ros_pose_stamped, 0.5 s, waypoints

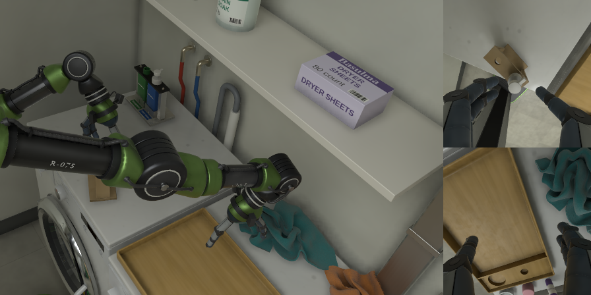R 661 -166 138, 0 0 -100, 100 0 0, 126, tips 0 -75 146, 12 74 147, -12 74 147. L 382 179 209, 1 1 -100, 60 -80 0, 61, tips 0 40 145, 12 -39 147, -12 -38 146. Base. Camera 233 -753 1086, 36 65 -67, 92 -35 15
right_pose: {position: {x: 0.6605, y: -0.1659, z: 0.1380}, orientation: {x: -0.707, y: -0.707, z: 0.001, w: 0.001}}
right_gripper: {position: 0.1261}
right_thumb: {thumb_x: 0.0000, thumb_y: -0.0748, thumb_z: 0.1456}
right_index: {index_x: 0.0115, index_y: 0.0736, index_z: 0.1467}
right_middle: {middle_x: -0.0115, middle_y: 0.0736, middle_z: 0.1467}
left_pose: {position: {x: 0.3819, y: 0.1786, z: 0.2089}, orientation: {x: -0.949, y: -0.316, z: -0.004, w: 0.001}}
left_gripper: {position: 0.0610}
left_thumb: {thumb_x: 0.0000, thumb_y: 0.0396, thumb_z: 0.1451}
left_index: {index_x: 0.0115, index_y: -0.0385, index_z: 0.1468}
left_middle: {middle_x: -0.0115, middle_y: -0.0385, middle_z: 0.1464}
base: {forward: 0.0000, left: 0.0000, turn_left: 0.000}

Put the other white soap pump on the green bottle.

right_pose: {position: {x: 0.6604, y: -0.1660, z: 0.1381}, orientation: {x: -0.707, y: -0.707, z: 0.002, w: 0.001}}
left_pose: {position: {x: 0.3718, y: 0.1753, z: 0.1895}, orientation: {x: -0.976, y: -0.219, z: -0.004, w: 0.001}}
left_gripper: {position: 0.0578}
left_thumb: {thumb_x: 0.0000, thumb_y: 0.0366, thumb_z: 0.1451}
left_index: {index_x: 0.0115, index_y: -0.0355, index_z: 0.1468}
left_middle: {middle_x: -0.0115, middle_y: -0.0355, middle_z: 0.1464}
base: {forward: 0.0000, left: -0.0001, turn_left: 0.000}
